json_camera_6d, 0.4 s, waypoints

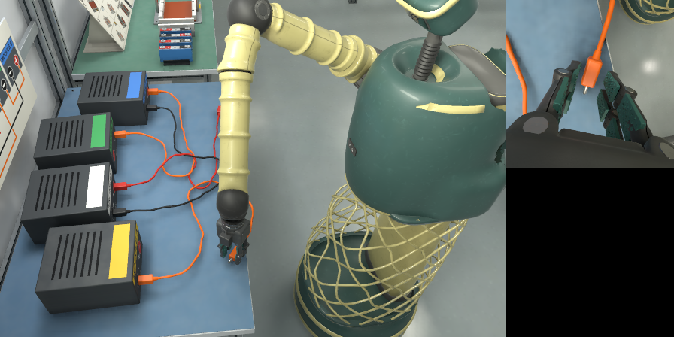R -56 244 1276, -2 69 72, 87 36 -32, 36. Camera 1978, 2 -69 -72
{"arm": {"position": [-0.056, 0.244, 1.276], "rotation": [0.484, -0.625, 0.612, 0.875, 0.364, -0.320], "gripper": 0.036}}

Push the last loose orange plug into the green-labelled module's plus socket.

{"arm": {"position": [-0.054, 0.255, 1.295], "rotation": [0.491, -0.620, 0.611, 0.871, 0.368, -0.326], "gripper": 0.036}}
